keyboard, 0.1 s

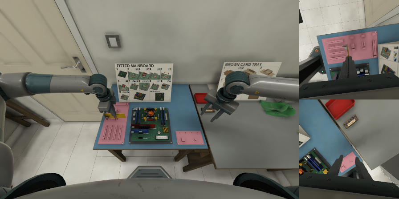R 330 547 305, 0 100 0, 71 0 -71, 50. L -224 592 348, 0 100 1, 0 -1 100, 1. Base. Head 0 52. Camera 720, 0 79 61, 100 0 0

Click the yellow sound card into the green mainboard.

L> d17 r12 s12 x1
